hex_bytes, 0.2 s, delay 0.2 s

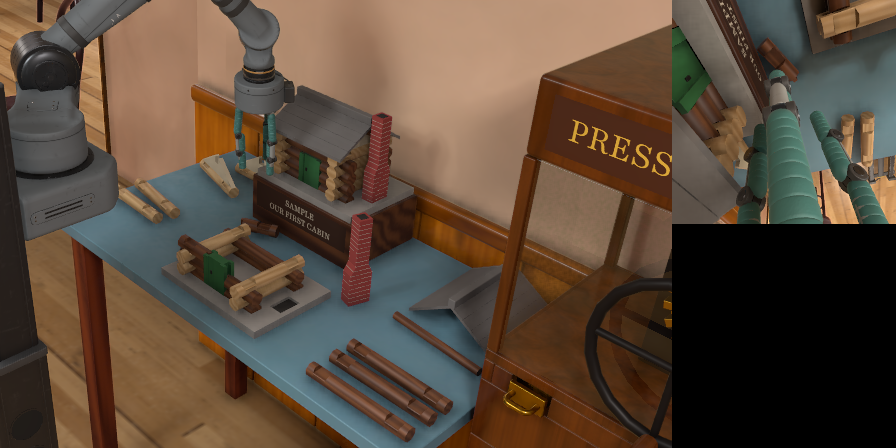R -110 815 1659, 2 100 9, -33 9 -94, 57. Base. Camera 997, 3 50 87, 100 -7 0

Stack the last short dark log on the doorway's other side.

7FD833A3C8008008008DC800800800
